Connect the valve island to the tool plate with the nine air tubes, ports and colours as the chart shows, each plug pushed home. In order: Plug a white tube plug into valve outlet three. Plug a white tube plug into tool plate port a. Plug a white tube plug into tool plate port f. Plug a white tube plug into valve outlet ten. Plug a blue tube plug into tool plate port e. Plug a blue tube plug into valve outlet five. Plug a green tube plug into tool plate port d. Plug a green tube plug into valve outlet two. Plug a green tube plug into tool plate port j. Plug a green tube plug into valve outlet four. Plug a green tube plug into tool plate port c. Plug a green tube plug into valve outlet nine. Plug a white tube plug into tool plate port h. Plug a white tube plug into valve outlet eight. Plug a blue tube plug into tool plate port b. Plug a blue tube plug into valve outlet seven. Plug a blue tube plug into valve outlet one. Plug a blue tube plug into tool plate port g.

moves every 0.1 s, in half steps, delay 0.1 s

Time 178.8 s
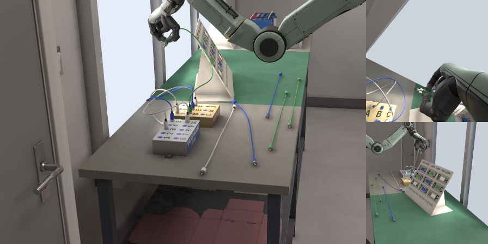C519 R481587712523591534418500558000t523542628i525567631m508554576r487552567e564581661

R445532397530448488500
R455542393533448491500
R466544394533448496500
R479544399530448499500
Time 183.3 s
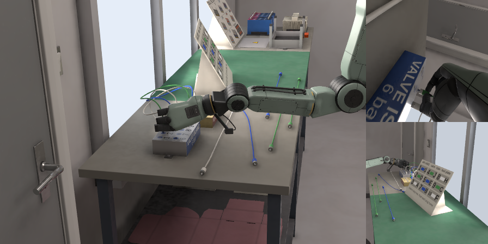C519 R476639649433535565430499429000t523542629i524567631m508554576r487552567e620617641

R501522502
R504526503
R504530503
R502534504
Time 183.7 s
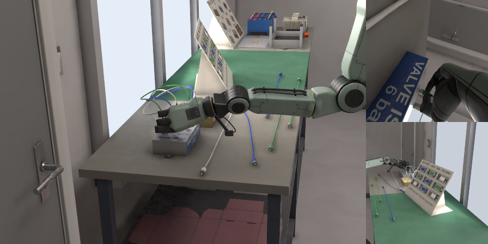C519 R476641649432535565430498428000t523542629i524567631m508554576r487552567e620617641

hold
Rt503517491
hold
hold
R501510502
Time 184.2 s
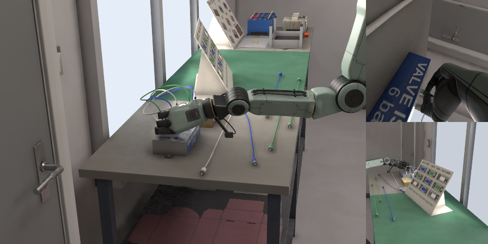C519 R476642649432535565430498428000t521542628i524567631m508554576r487552567e620617641

R500498500t503513494i503486492
R500496500t501504498i501495498
R500498500t499500500i499500500
Rt499499500i499501500
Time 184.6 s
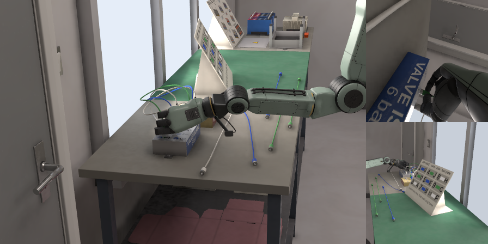C519 R476641649433536565430499429000t522542629i525568632m508554576r487552567e620617641

hold
Rt500499499i500501499
Rt500497499i500503499
Rt500493501i499508499m500499504r500498503
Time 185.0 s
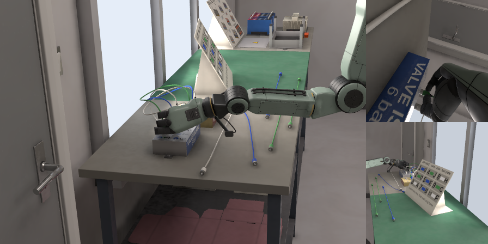C519 R476641649433535565430499429002t521540628i524570631m508554576r487552567e620617641

Rt501494500m500498508r500497507
Rt501498500i499504500m500498509r500497508
Rt501502500m500500508r500498507
Ri500499500m500501505r500500505
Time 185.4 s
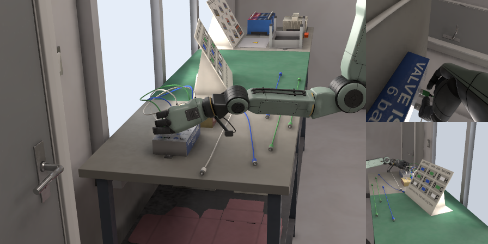C519 R476641649433535565430499429010t522535628i523577631m508551585r487549575e620617641

Rm500501504r500500504
R501498502
R503496501
R509488491
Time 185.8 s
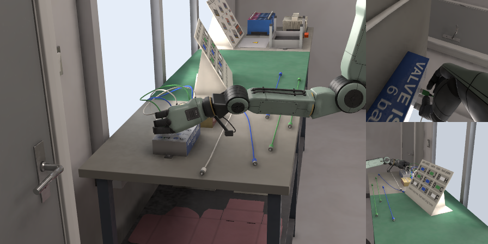C519 R476641649433535565430499429008t522537629i523576631m508552589r487548579e620617641

R518476483
R529462473500502500500
R539458471497504499500
R544468486493508494500
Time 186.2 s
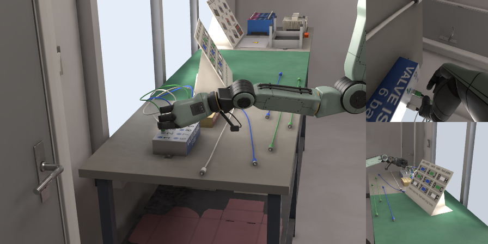C519 R481635645433536566429499429008t522537629i523576631m508552589r487548579e623618640

R548486508488514488500t500498500i500502500
R561502527481524482500t500496500i500504500
R577514541473534480500
R588516552467538478500t500498500
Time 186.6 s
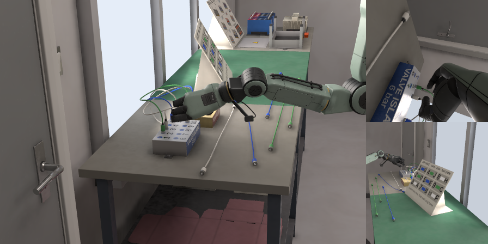C519 R494633648447550568420498440012t522534629i523579631m508552590r487548579e630619640

R596518559463542478500
R597518561460544481500
R599520562458544482500
R599518562457542485500
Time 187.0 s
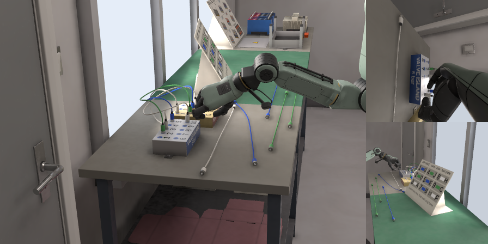C519 R516638660477575561406498467014t522533629i523580631m508552590r487548579e638619642

R599516562457540489500
R590512555461530492500
R577506546464520495500
R568504541467516496500
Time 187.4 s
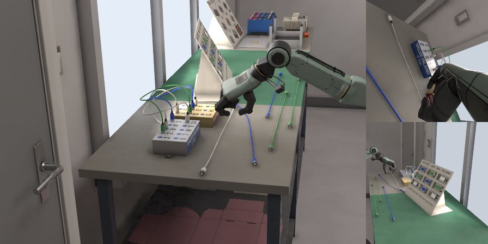C519 R538641672495592538400498492014t522533629i523580631m508552590r487548579e648619641

R562504539470514497500
R559504536471512498500
R555502534473510499500
R555502534473508499500
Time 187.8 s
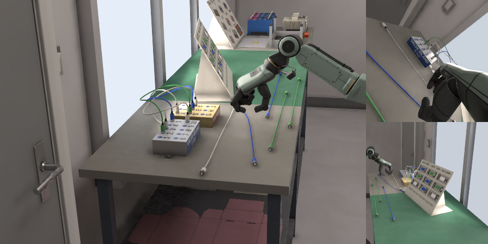C519 R552642679499599515400499501014t522533629i523580631m508552590r487548579e652618636

R555502532471508500500
R555502532471506500500
R555500532473506499500
R555500532473506499500
